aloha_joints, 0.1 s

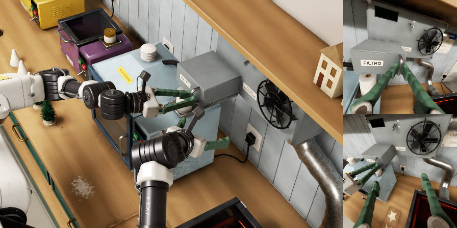R joints 147 54 -89 114 -60 -4 -52, 650 -232 526, 75 40 -53, 47 -88 0, 124. L joints 95 11 -61 103 -12 -76 -107, 731 -46 472, 96 -24 -13, -24 -97 2, 9. Torso joints 502. Camera -34 -1066 1650, 40 59 -70, 85 -53 4
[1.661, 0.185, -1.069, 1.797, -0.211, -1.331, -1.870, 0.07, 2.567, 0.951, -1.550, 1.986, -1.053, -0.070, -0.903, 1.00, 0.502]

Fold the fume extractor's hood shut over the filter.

[1.663, 0.188, -1.075, 1.800, -0.217, -1.336, -1.874, 0.00, 2.567, 0.950, -1.550, 1.987, -1.054, -0.070, -0.902, 1.00, 0.502]
